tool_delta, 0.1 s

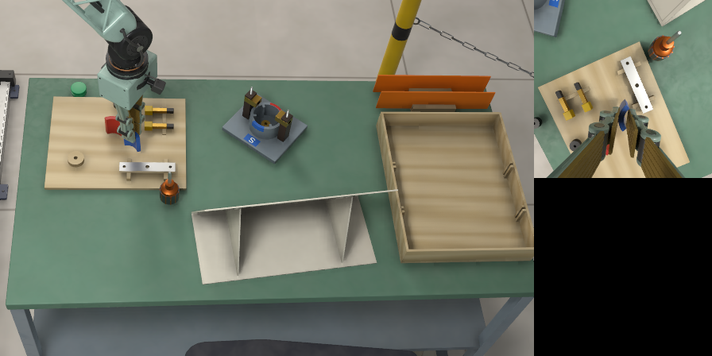R -156 1629 1188, 1 100 0, -47 0 -88, 15. Base. Camera 1740, 9 83 55, 99 -10 0

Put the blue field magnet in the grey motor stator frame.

R500500490499500500492 B500500500
